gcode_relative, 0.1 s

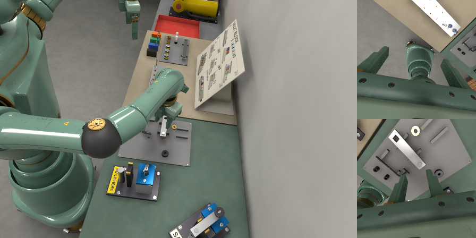R 566 -118 971, -2 1 -100, 73 -69 -2, 40. L 466 240 1146, 0 0 -100, 17 -98 0, 110. Base. Camera 447 -652 1653, 20 61 -76, 98 -16 13

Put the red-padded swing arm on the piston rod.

T1 G91 G1 X4.8 Y13.0 Z-6.6 A0.1 B-0.3 C7.3 S43.9
